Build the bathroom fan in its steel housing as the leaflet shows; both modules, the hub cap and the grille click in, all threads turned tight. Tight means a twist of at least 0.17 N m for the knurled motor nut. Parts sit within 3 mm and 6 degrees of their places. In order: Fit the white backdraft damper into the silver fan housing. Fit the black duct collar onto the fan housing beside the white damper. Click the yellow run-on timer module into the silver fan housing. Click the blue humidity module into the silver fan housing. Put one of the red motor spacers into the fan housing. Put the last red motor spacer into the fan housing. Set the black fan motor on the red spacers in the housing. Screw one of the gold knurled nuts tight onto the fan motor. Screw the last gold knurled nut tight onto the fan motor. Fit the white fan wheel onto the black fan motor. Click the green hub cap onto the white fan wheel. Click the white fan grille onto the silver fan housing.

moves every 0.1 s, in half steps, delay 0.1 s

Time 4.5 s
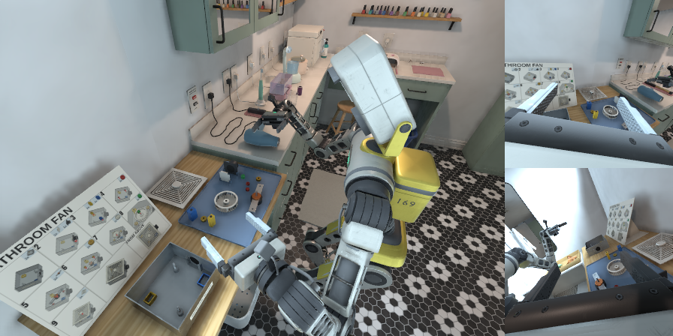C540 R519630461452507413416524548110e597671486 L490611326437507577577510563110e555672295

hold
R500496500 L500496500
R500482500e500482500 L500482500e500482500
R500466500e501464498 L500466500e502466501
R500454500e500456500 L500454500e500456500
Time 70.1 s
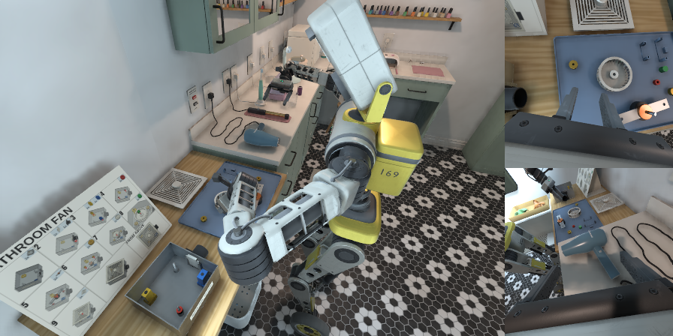C540 R535634541456557431416500554110e606602524 L481668391463587534568500574041e502597302

L535500599502510501500e448506600
L535498597500510500500e457510599
L535500597500510500500e465508600
L535502597500510500500e474508601
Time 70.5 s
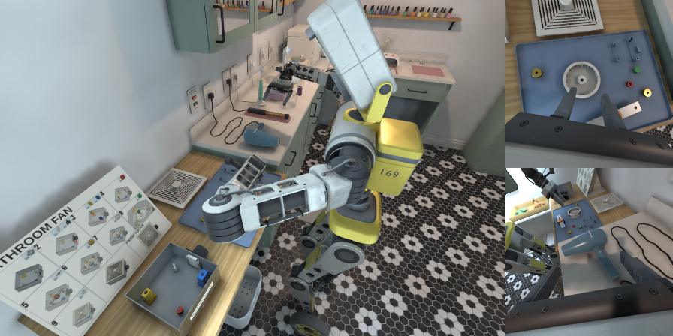C540 R535635541456557431416500554110e606602524 L490668416466586537573500568045e489600329

L535504597500510500500e483510600
L534512595500510500500e492518598
L532526590500510500500e501526592
L527540579502508501500e508532580
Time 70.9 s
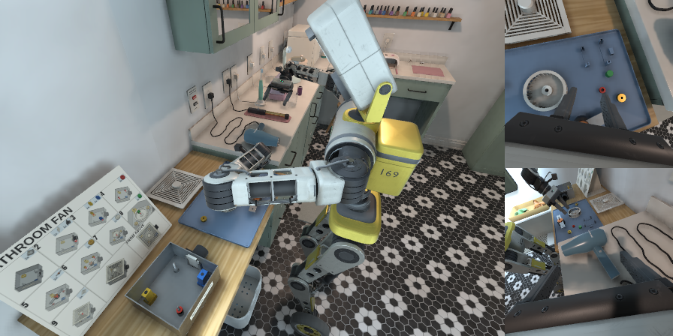C540 R535635541456557431416500554110e606602524 L497672436469587539578500562045e487604351

L518548552
L510546525500502500500
L503534508501502498500
L501520503
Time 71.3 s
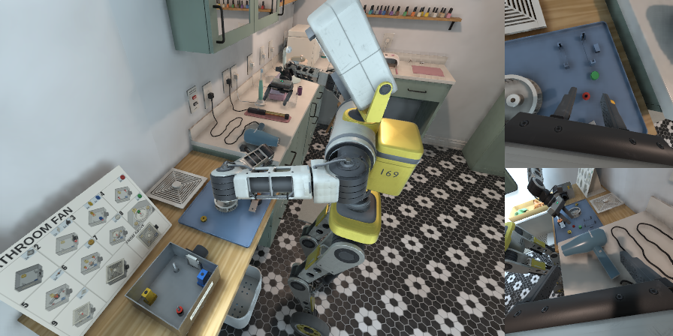C540 R535635541456557431416500554110e606602524 L500681444470587540580500560045e489610360

hold
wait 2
L498500499
hold
hold
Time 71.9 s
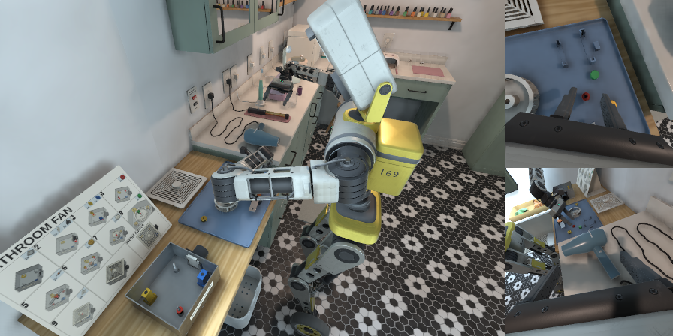C540 R535635541456557431416500554110e606602524 L500682444470586540580499560045e489611359

hold
L497520501499500502489
L494540500
L496540500
L498528499
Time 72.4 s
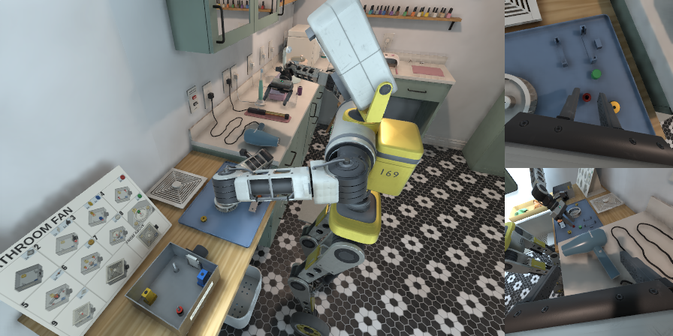C540 R535635541456557431416500554110e606602524 L499687444470586540580500560034e490615360

L500516500
hold
L500500500
L500498500500498500467
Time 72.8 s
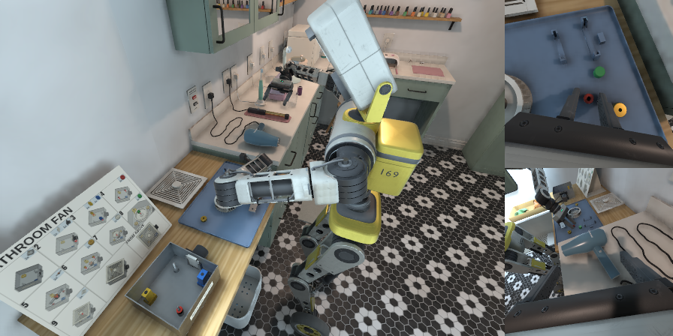C540 R535635541456557431416500554110e606602524 L499690444470586540580500560034e491616360

hold
hold
hold
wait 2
L500474500e494478500
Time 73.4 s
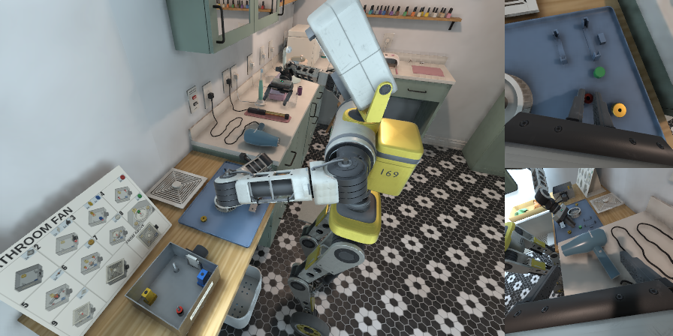C540 R535635541456557431416500554110e606602524 L499690444469586540579500561017e491616360

L499444497e489460496
L492422486e485446479
L486418471
L473432449500502500500
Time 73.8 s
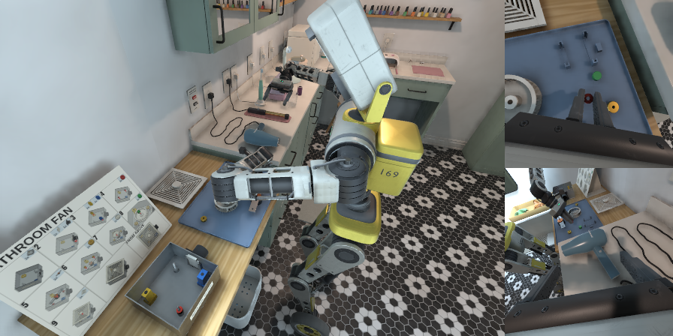C540 R535635541456557431416500554110e606602524 L499679443469586540579500561017e488609358

L459454428
L453476417500502500500
L451492415e509476400
L450500412498502499500e517480401
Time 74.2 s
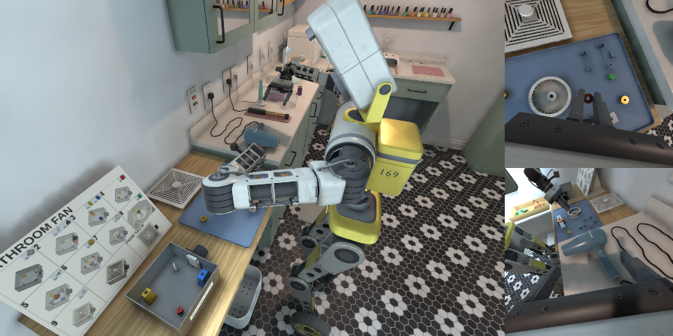C540 R535635541456557431416500554110e606602524 L489668426470586541580500560017e488599335

L451500410e524482404
L451500410e531484409
L450500412500502500500e537486411
L448502411e541490417
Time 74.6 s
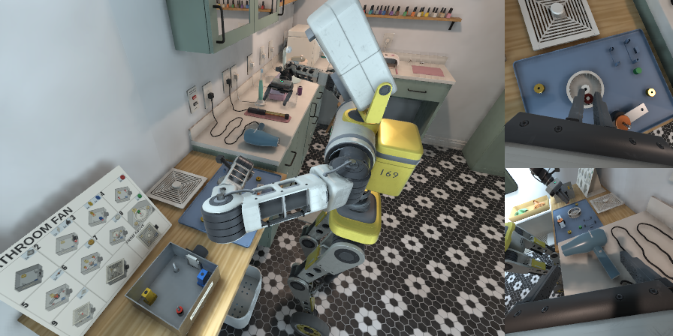C540 R535634541456557431416500554110e606602524 L478668407470586541581500559017e494596314

L448502411e542494424
L451500410e545492434
L451500410500502500500
L450500412
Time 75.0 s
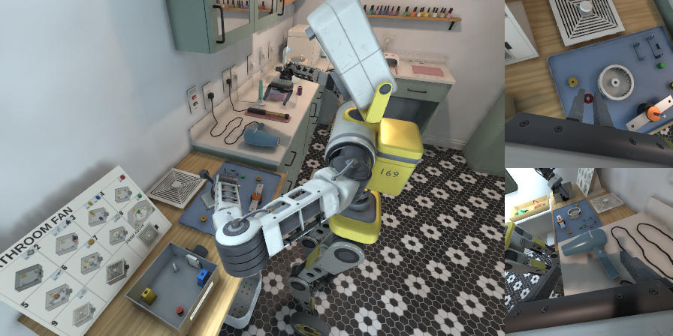C540 R535634541456557431416500554110e606601524 L468668389471586541581500558017e502595302

L448500411
L448500411497502501500
L451500410
L451502410500502500500
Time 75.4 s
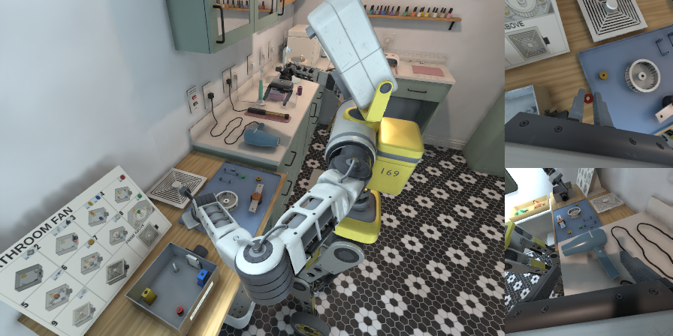C540 R535635541456557431416500554110e606601524 L455668367471587541582500557017e513595290

L450504412500502500500
L451508415
L456516421499502502500
L467528442
